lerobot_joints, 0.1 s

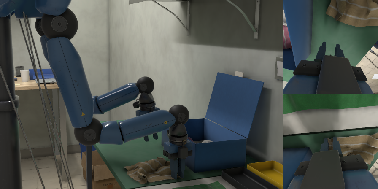R joints 6 7 97 0 -104 78, 479 -258 814, 1 0 -100, -100 -10 -1, 17. L joints -32 13 102 -1 -109 -55, 463 -14 885, 10 -4 -99, -99 -6 -10, 32. Torso joints 687. Base. Camera -41 -1387 1334, 31 93 -18, 95 -32 0
{"right_j1.pos": 6.1, "right_j2.pos": 7.4, "right_j3.pos": 96.6, "right_j4.pos": 0.0, "right_j5.pos": -103.6, "right_j6.pos": 78.4, "right_grip.pos": 18, "left_j1.pos": -31.6, "left_j2.pos": 13.3, "left_j3.pos": 101.7, "left_j4.pos": -1.5, "left_j5.pos": -108.8, "left_j6.pos": -55.4, "left_grip.pos": 34, "t1.pos": 687.0, "forward.pos": 0.0, "left.pos": 0.0, "turn_left.pos": 0.0}

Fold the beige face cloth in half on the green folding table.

{"right_j1.pos": 6.3, "right_j2.pos": 6.8, "right_j3.pos": 96.9, "right_j4.pos": 0.0, "right_j5.pos": -103.5, "right_j6.pos": 78.2, "right_grip.pos": 14, "left_j1.pos": -31.5, "left_j2.pos": 13.6, "left_j3.pos": 100.9, "left_j4.pos": -1.1, "left_j5.pos": -108.8, "left_j6.pos": -56.3, "left_grip.pos": 34, "t1.pos": 686.8, "forward.pos": 0.0, "left.pos": 0.1, "turn_left.pos": 0.0}
